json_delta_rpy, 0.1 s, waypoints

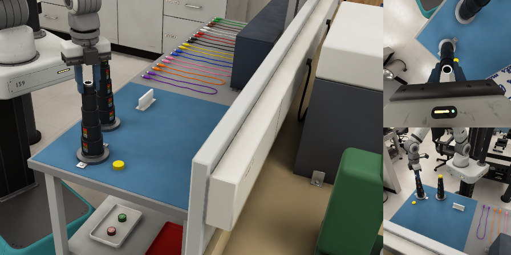R 535 -34 216, 0 0 -100, 28 96 0, 30. Base. Camera 1400 -607 732, -56 64 -52, 72 69 6

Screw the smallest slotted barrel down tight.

{"arm": {"position": {"x": 0.3, "y": 0.1, "z": 0.6}, "rotation": {"roll": 0.0, "pitch": 0.0, "yaw": -33.2}, "grip": 0.18}, "base": {"forward": -0.2, "left": 0.0, "turn_left": 0.0}}
